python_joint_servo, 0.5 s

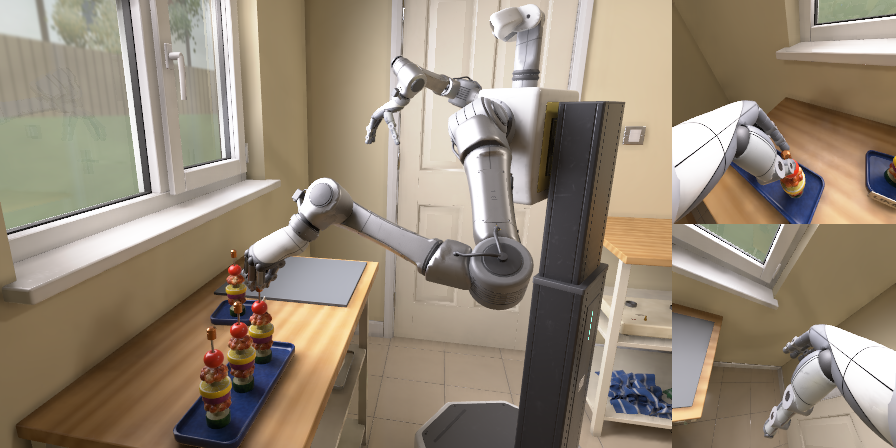R joints 91 50 -58 111 -111 96 -104, 559 -59 429, 0 0 -100, 100 0 0, 104, tips 9 -10 133, 25 112 135, 7 113 135, -11 113 131. L joints -34 39 35 127 22 -75 84, 299 694 185, 42 -5 -91, -13 -99 0, 5, tips 16 -35 134, 17 -65 135, 7 -48 71, -11 -45 63. Torso joints 787. Base. Camera -397 1192 536, 67 -70 -26, -73 -69 -1
right.servo_j([1.585, 0.879, -1.015, 1.936, -1.935, 1.669, -1.809])
right.gripper.move(0.104)
right.move_thumb(0.009, -0.010, 0.133)
right.move_index(0.025, 0.112, 0.135)
right.move_middle(0.007, 0.113, 0.135)
right.move_ring(-0.011, 0.113, 0.131)
left.servo_j([-0.600, 0.680, 0.606, 2.225, 0.392, -1.315, 1.460])
left.gripper.move(0.005)
left.move_thumb(0.016, -0.035, 0.134)
left.move_index(0.017, -0.065, 0.135)
left.move_middle(0.007, -0.048, 0.071)
left.move_ring(-0.011, -0.045, 0.063)
torso.move(0.787)
base.move(0.000, 0.000, 0.000)

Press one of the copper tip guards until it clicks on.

left.gripper.move(0.024)
left.move_thumb(0.014, -0.022, 0.134)
left.move_index(0.016, -0.078, 0.135)
left.move_middle(0.007, -0.047, 0.077)
left.move_ring(-0.011, -0.044, 0.069)
